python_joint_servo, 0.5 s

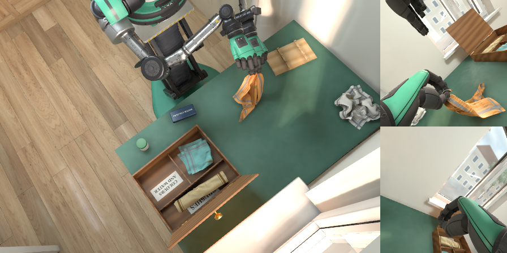R joints 71 0 -66 94 -2 -107 72, 539 74 1159, 46 -12 -88, 85 -23 48, 0, tips 15 45 122, 23 53 124, 6 51 123, -10 43 56, -22 42 51. L joints -1 40 -14 129 19 -46 21, 475 161 981, 44 -14 -88, -83 30 -47, 0, tips 21 -45 122, 24 -59 125, 6 -54 124, -10 -43 56, -22 -42 51. Torso joints 333. Base. Camera 951 -352 2203, -34 11 -93, 59 80 -12
right.servo_j([1.245, 0.005, -1.161, 1.638, -0.032, -1.875, 1.261])
right.gripper.move(0.000)
right.move_thumb(0.015, 0.045, 0.122)
right.move_index(0.023, 0.053, 0.124)
right.move_middle(0.006, 0.051, 0.123)
right.move_ring(-0.010, 0.043, 0.056)
right.move_little(-0.022, 0.042, 0.051)
left.servo_j([-0.024, 0.701, -0.247, 2.255, 0.330, -0.803, 0.365])
left.gripper.move(0.000)
left.move_thumb(0.021, -0.045, 0.122)
left.move_index(0.024, -0.059, 0.125)
left.move_middle(0.006, -0.054, 0.124)
left.move_ring(-0.010, -0.043, 0.056)
left.move_little(-0.022, -0.042, 0.051)
torso.move(0.333)
base.move(0.000, 0.000, 0.000)

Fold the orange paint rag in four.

right.servo_j([1.199, 0.067, -1.114, 1.715, 0.007, -1.843, 1.260])
right.gripper.move(0.002)
right.move_thumb(0.015, 0.038, 0.125)
right.move_index(0.024, 0.056, 0.125)
right.move_middle(0.006, 0.056, 0.125)
right.move_ring(-0.010, 0.040, 0.066)
right.move_little(-0.021, 0.039, 0.060)
left.servo_j([0.006, 0.707, -0.233, 2.268, 0.350, -0.852, 0.377])
left.move_thumb(0.017, -0.052, 0.120)
left.move_index(0.023, -0.051, 0.123)
left.move_middle(0.006, -0.051, 0.122)
left.move_ring(-0.011, -0.042, 0.056)
left.move_little(-0.021, -0.041, 0.051)
